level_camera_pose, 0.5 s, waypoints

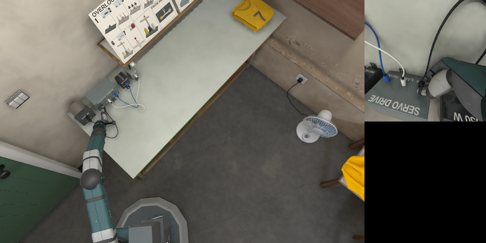R -510 1538 580, -16 5 99, -10 99 -7, 10, tips 14 30 125, 16 65 126, 7 45 62. Base. Camera 1583, -2 95 31, 100 2 0
R372885395484505599490599493010t500500500i500500500m500500500 B500500500

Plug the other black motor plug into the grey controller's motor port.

R373884393484505599490599493009t500499500i499499500m499498508
